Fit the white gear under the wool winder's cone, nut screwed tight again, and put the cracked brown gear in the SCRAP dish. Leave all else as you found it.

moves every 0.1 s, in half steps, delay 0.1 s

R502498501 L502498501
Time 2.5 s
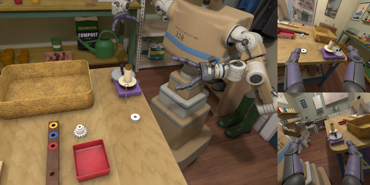C539 R492612537527507404409533477126t500426646i500574647e504563627 L548613425401513504499466594126t500575646i500426647e655641416

R502494501 L502494501
R502484501e508498514 L502484501e504482499
R502470499e513490524 L502470499e508468500
R504460501e510480520 L504460501e509458502
R502452501e511472518 L504452501e505450497
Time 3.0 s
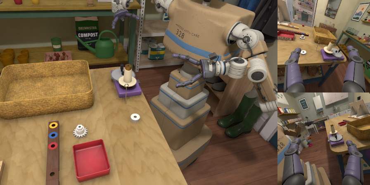C539 R492607537527507404409533476126t500426646i500574647e506561631 L548608425401513504499466594126t500575646i500426647e656635416

R502442501e514464515 L502442499e503440489
R502444501e511464511 L502446499e502444491
R502452499e507468511 L502452499e503454497
R502458499e502470508 L502458501e504458501
R502458501e502468508 L502458501e504458501
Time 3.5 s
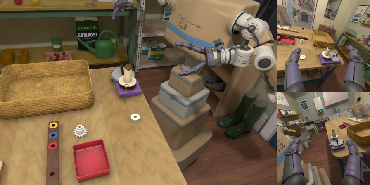C539 R492592537527507404409533476126t500426646i500574647e509551634 L548593425401513504499466594126t500575646i500426647e657620414

R502456501e504466507 L502456501e502458501
R502456501e502468506 L502458501e503458503
R502456499e502466506 L502456499e504456501
R504456499e502466506 L502456499e504454499
R504456501e503466505 L502456501e504456499
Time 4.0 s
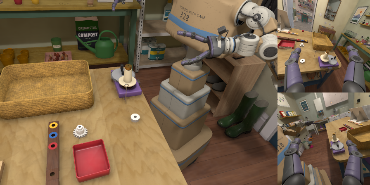C539 R492580537527507404409533477126t500426646i500574647e510541636 L548582425401514504499466594126t500575646i500426647e659607414

R502454501e503466505 L504454499e504454499
R502456501e502468506 L504458499e504456501
R502466501e499472504 L502466501e505462505
R502476499e497480503 L502476501e508472508
Re499494502 Le505486505
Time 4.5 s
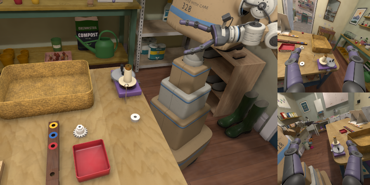C539 R492572537527507404409533476126t500426646i500574647e510533637 L548573425401514504499466594126t500575646i500426647e660596415

hold
L502498499
hold
hold
B500501499
B504505492
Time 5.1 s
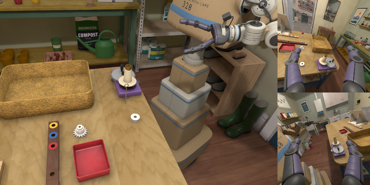C539 R492572537527507404409533477126t500426646i500574647e511533638 L547573425401514504499466594126t500575646i500426647e661596415

B511513478
B520522463
B527530449
B532536440
B535539435
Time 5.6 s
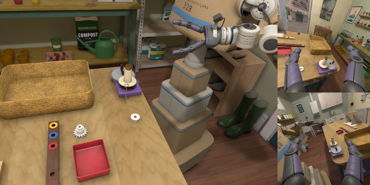C539 R493572536514507401406533489126t500426646i500574647e526533633 L533573418402514517511466593126t500575646i500426647e641596390

B537540431
B535538434
B532536439
B528531447
B522524459
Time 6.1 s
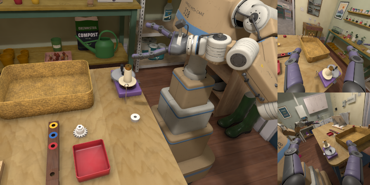C539 R493572534490507401406533512126t500426646i500574647e550533620 L504573409409513540534466588126t500575646i500426647e602596357

B514516473
B506507489
hold
hold
hold
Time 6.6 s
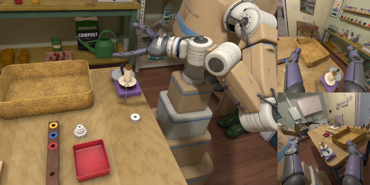C539 R494572535483507402407533518126t500426646i500574647e554533617 L496573409412513546539466585126t500575646i500426647e594596352

hold
hold
hold
hold
L505498509494500493500t500495500i500506500
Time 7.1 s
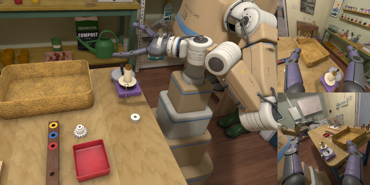C539 R493572534483507402407533518126t500426646i500574647e553533617 L496573409412513546539466585126t500575646i500426647e594596352

L503500518488502485500t500488500i500512500
L503502526482502478500t500488500i500512500
L505506532478502473500t500490500i500511500
L505506532476504471500t500493500i500511500e399404496
L504506530476504471500t500495500i500511500e403398510
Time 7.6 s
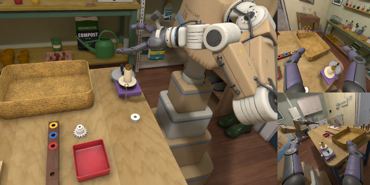C539 R493572534483507402407533518126t500426646i500574647e553533617 L496575416417536544535472589103t500560646i500441647e574576347

L504508530475504469500t500495500i500511500e410398520
L505510534475506469500t500494500i500511500e421394530
Re498504501 L505512534475506469500t500493500i500511500e437394534
L505516532475506469500t500492500i500511500e447400541
L505518532476506471500t500492500i500512500e451412550
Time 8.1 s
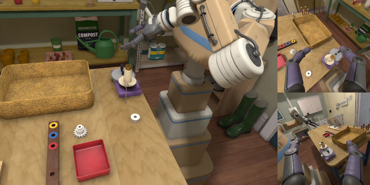C539 R493572534483507402407533518126t500426646i500574647e554533617 L497580424434566535533483593077t500551646i500457647e555548355

L505524532478506471500t500492500i500510500e454428558
L503528534477508469500t500492500i500505500e456438560
L503532534479508468500t500492500i500504500e460444567
L503534532479508468500t500493500i500501500e462450573
L505536532480508470500t500492499i500515497e465456578
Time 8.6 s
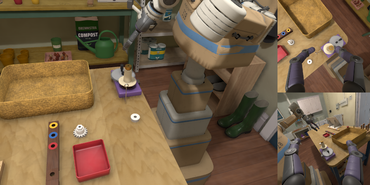C539 R493572534483507402407533518126t500426646i500574647e554533617 L497589434459588522535493593054t500538646i500468647e543531372

L505540534480508470500t500496500i500501500e467462586
L503544534481508470500t500491498i500511497e471470591
L503546532481508468500t500498500i500494501e473476599
L502544531483508469500e476486602
L502534524487506476500e484492587
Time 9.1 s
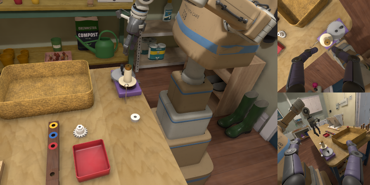C539 R493572534483507402407533518126t500426646i500574647e554533617 L498602443489599506541499591038t500530645i500474646e535523398

L503524518491504484500e491496567
hold
L504502501499502498500
hold
hold
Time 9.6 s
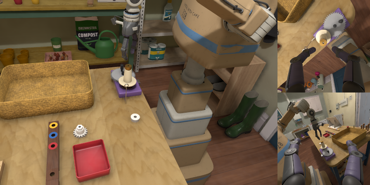C539 R494572534483507402407533518126t500426646i500574647e554533617 L498607446500600500544500590045t500531646i500470647e534523406

hold
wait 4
L503496497
L505496495
hold
hold
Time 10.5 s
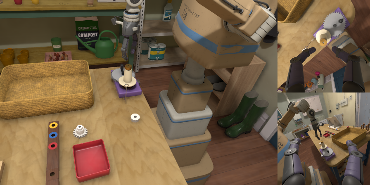C539 R493572534483507402407533518126t500426646i500574647e554533617 L499607446500600500544500590045t500531646i500470647e534522406

hold
L503514497498504501500
L503534497498506501500
L503546497500508500500
L501550498501508502500
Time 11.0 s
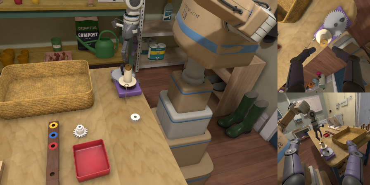C539 R493572534483507402407533518126t500426646i500574647e554533617 L498614445500600499548500588045t500531646i500470647e532526406

L503542497
L504530499500502500500
L504514499
hold
hold
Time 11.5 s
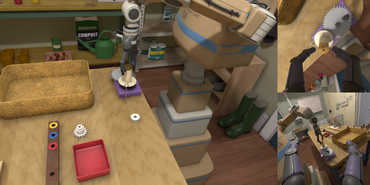C539 R493572534483507402407533518126t500426646i500574647e554533617 L498621445500600499550501587045t500531646i500470647e530530406

Lt500495500i500505500
hold
Lt500495500i500505500
Lt500495500i500505500
Lt500495500i500505500
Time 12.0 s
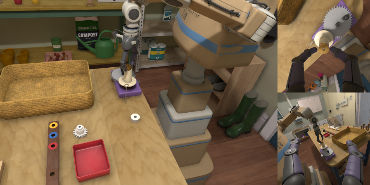C539 R493572534483507402407533518126t500426646i500574647e554533617 L498621445500600499550501587033t500525646i500475647e530530406

Lt500495500i500505500
Lt500495500i500505500
Lt500501500i500505500
Lt500495498i500508497
Lt500483493i500524490
Lt500472487i500536480
Lt500470485i500539477
Li500540477
L501498498500492500500
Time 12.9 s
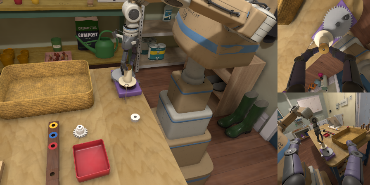C539 R493572534483507402407533518126t500426646i500574647e554533617 L499621445500600499550501587022t500520645i500481646e530531406

L501498498500484500500
L501496498501474502500
L501496498501464502500
L501496498500450500500
L501496498500436500500e499504502
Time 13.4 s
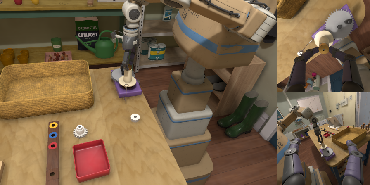C539 R493572534483507402407533518126t500426646i500574647e554533617 L499621445500600499523501597022t500520645i500481646e530532405

L501496498501418502500e501500502
L501496498501400502500e501498504
L501496496500392500500e499500504
L501496496500388500500e499500504
L501496496501388502500e501496504
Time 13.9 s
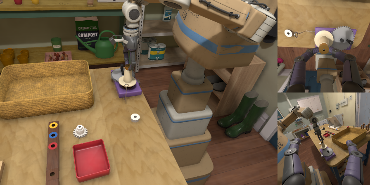C539 R493572534483507402407533518126t500426646i500574647e554533617 L498621446500600500437500577022t500520645i500481646e530532405

L501494496501390502500
L502494493500388500500e499502504
L502496493500388500500e500498506
L502494493498388501500e500494508
L502494493498392501500e500498506
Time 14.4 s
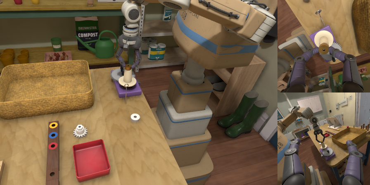C539 R493572535483507402407533518126t500426646i500574647e554533617 L498621446500600500400500495022t500520645i500481646e530532405

L504494493500390500500e499500504
L504494493500388500500e501496504
L505494495498390501500e502496506
L507494494498390501500e501498504
L507494494500392500500e499502502
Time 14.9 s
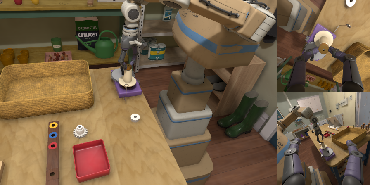C539 R493572534483507402407533518126t500426646i500574647e554533617 L498621446500600500454500411022t500520645i500481646e530532405

L507494494500390500500e499500504
L507494496500388500500e500500506
L507494496500392500500e500498508
L505494497500390500500e500498508
L506492498500390500500e498504507
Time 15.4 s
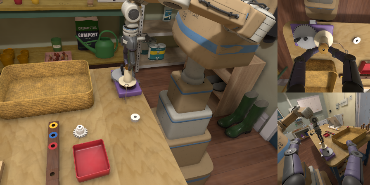C539 R493572534483507402407533518126t500426646i500574647e554533617 L498621445499600500560500420022t500519645i500481646e530532405

L506492498500388500500e500498506
L506494498500398500500e500498506
L506492498500436500500
L504492499500480500500
hold
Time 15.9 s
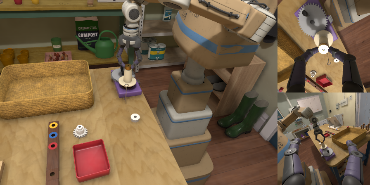C539 R493572534483507402407533518126t500426646i500574647e554533617 L498621445499600500598501478022t500519645i500481646e530532405

hold
L504498499500500500500
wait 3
Lt500482493i500527488
Lt500497499i500505499
Lt500502500i500499500
Lt500504500i500497500
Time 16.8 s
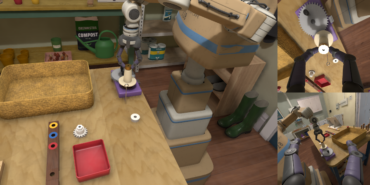C539 R493572534483507402407533518126t500426646i500574647e554533617 L498621445499600499598501479024t500521646i500480647e530532405

Lt500504500i500496500
hold
Lt500501500i500497500
Lt500501500
L503496497500516500500
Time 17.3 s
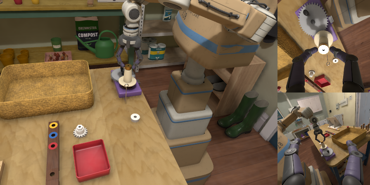C539 R493572534483507402407533518126t500426646i500574647e554533617 L498621445499600499598500479033t500525646i500475647e530532405

L503494497500558500500
L502494499500592500500t500501501
L504496499500604500500e506478515
L504498499500606500500t500501500
L504498499499606498500
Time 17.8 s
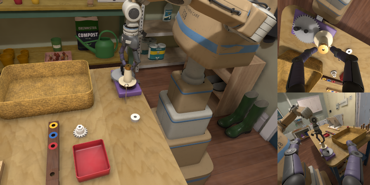C539 R493572534483507402407533518126t500426646i500574647e554533617 L498620445499600499554500416035t500526646i500474647e531528407

L502498499499608498500
L502498499502606499500e509478516
L503498497502604499500
L503496497500606500500
L504498499500606500500
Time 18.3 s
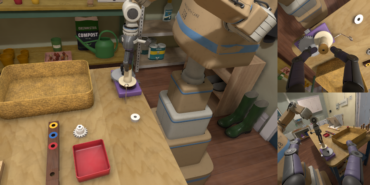C539 R493572534483507402407533518126t500426646i500574647e553533617 L498620445500600500457500409036t500527646i500474647e534522410

L502498499500606500500e503494512
L501498498500606500500e499504502
L503498497500604500500e498506501
L503498497500606500500
L504498499500606500500e499500504
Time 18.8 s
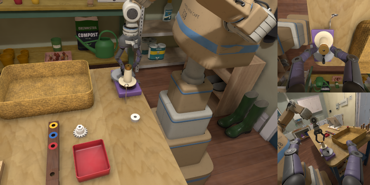C539 R493572534483507402407533518126t500426646i500574647e554533617 L498620445500600499400500498036t500527646i500474647e534521412

L504498499500606500500
L501498498500606500500e499502502
L501498498500606500500e498508499
L504498499502604499500
L504498499500606500500e499500504
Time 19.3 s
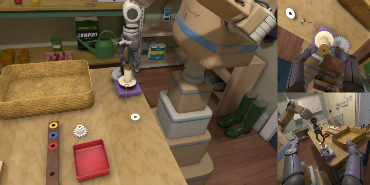C539 R493572534483507402407533518126t500426646i500574647e554533617 L498621445500600500436500577036t500527646i500474647e534521411

L504496499500608500500e496506501
L502498499500606500500
L501498498500604500500e499502504
L503498497500606500500e496508499
L503500497500604500500
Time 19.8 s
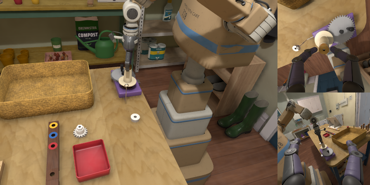C539 R493572534483507402407533518126t500426646i500574647e554533617 L498621445500600499531501595036t500527646i500474647e534521411

L502498499500592500500e499504502
L502496499500548500500
L503498497500512500500
hold
hold
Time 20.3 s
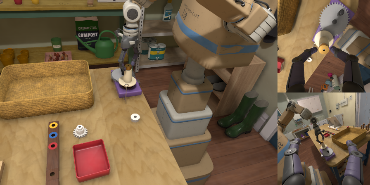C539 R493572534483507402407533518126t500426646i500574647e554533617 L498621445500600499567501574034t500526646i500475647e534522411

Lt500496500i500505500
hold
Lt500496500i500505500
Lt500496500i500505500
Lt500496500i500505500
Lt500497499i500506498
Lt500493497i500513495
Lt500488495i500519492
L502498499500484500500i500519492
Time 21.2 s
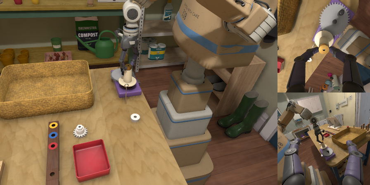C539 R493572534483507402407533518126t500426646i500574647e554533617 L498621445500600499567501574024t500521645i500481646e534522411

L502496499500442500500t500487496i500519493
L504496499500406500500
L504496499501392502500
L502496499501394502500
L501496498500394500500
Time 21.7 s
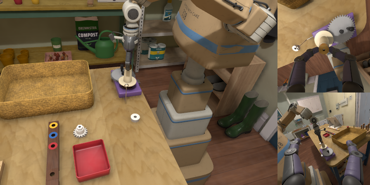C539 R493572534483507402407533518126t500426646i500574647e554533617 L498621445500600500493500600023t500521646i500481646e532526408

L501496498500392500500
L501496498501390502500
L501496498501390502500
L501496498500392500500e494514502
L501496498500390500500e498504507
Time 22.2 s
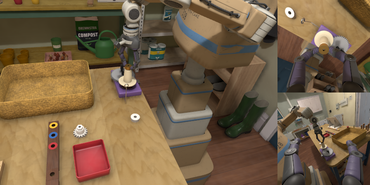C539 R493572534483507402407533518126t500426646i500574647e554533617 L498621446500600500407500536023t500521646i500481647e530532405

L503494497498394501500e500498508
L503494497498392501500e500500506
L503496495500392500500e501496504
L503494495500392500500
L503494497500392500500e499502504
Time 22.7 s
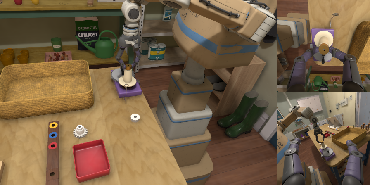C539 R493572534483507402407533518126t500426646i500574647e554533617 L498621446500600500415500447023t500521646i500480647e530532405

L503496497500392500500e501496504
L505494497498394501500e502494506
L505494497498390501500e502496506
L505494497500390500500e499500504
L505494497500394500500e501496504
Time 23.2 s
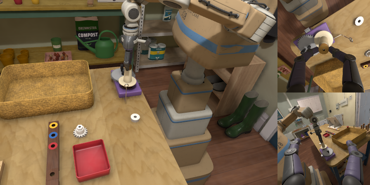C539 R493572534483507402407533518126t500426646i500574647e554533617 L498620445500600500512500401023t500520646i500480647e530532405

L505494497500392500500e501496504
L506494498500392500500e500500506
L506494498500390500500e499502504
L504494499500390500500e500500506
L504494499500392500500
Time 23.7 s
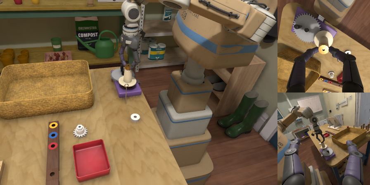C539 R493572534483507402407533518126t500426646i500574647e554533617 L498620445500600500587500450023t500520646i500480647e530532405

L504492499501410502500
L504494499500450500500
L504494499500486500500
hold
L504494499500500500500
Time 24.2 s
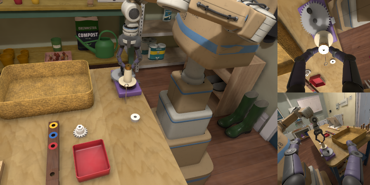C539 R493572534483507402407533518126t500426646i500574647e554533617 L498621445500600500599500490023t500520646i500480647e529534404

L504498499
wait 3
Lt500492497i500515495
Lt500498499i500504499
Lt500501500i500499500
Lt500503500i500497500
Lt500505500i500494500
Lt500506500i500494499
Lt500503500i500496499
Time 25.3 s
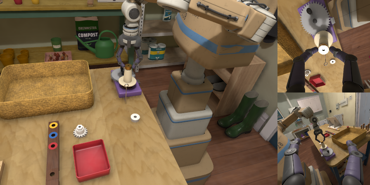C539 R493572534483507402407533518126t500426646i500574647e554533617 L498620446500600500599500490035t500526646i500475647e529534405

Li500499500
L503496497500510500500
L503496497500548500500e507476511
L504496499500588500500
L504496499500602500500
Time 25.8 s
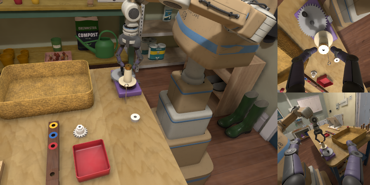C539 R493572534483507402407533518126t500426646i500574647e554533617 L498620445500600499590500456037t500527646i500474647e531530406

L502496499500604500500
L501498498500606500500
L503498497502604499500
L504498499502604499500
L504498499500604500500e509478518
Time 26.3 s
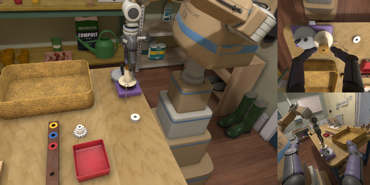C539 R493572534483507402407533518126t500426646i500574647e554533617 L498620445500600500512500401037t500527646i500474647e532526408

L504498499500606500500
L501496498500604500500
L501498498500606500500
L503498497500604500500e503494510
L504498499500606500500
